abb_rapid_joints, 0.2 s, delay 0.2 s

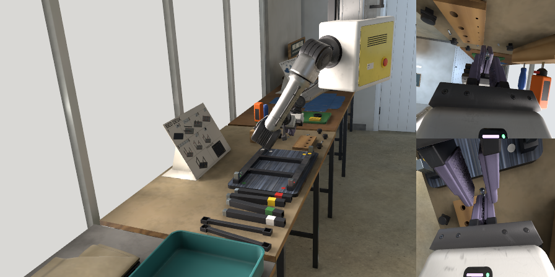R joints 55 33 -98 99 86 -42 -53, 372 -28 87, -21 58 -79, 94 34 0, 2. L joints 19 30 -61 115 36 -51 -7, 361 -1 117, 24 -66 -71, 94 34 0, 20. Torso joints 469. Base. Camera -882 1548 754, 74 -59 -32, -64 -76 -8
T_ROB_R: MoveAbsJ [54.7,32.8,-98.3,99.4,86.0,-41.9,-53.4], vmax, fine, tool0;
T_ROB_R: g_MoveTo 2.1;
T_ROB_L: MoveAbsJ [18.7,30.4,-60.8,114.7,36.5,-51.4,-7.2], vmax, fine, tool0;
T_ROB_L: g_MoveTo 19.6;
Set_torso [469.4];
Set_base [0.0,0.0,0.0];

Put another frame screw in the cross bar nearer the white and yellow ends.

T_ROB_R: g_MoveTo 0.1;
T_ROB_L: MoveAbsJ [18.7,29.8,-61.0,113.7,36.2,-51.0,-7.5], vmax, fine, tool0;
T_ROB_L: g_MoveTo 0.0;
Set_base [0.0,-0.1,0.0];
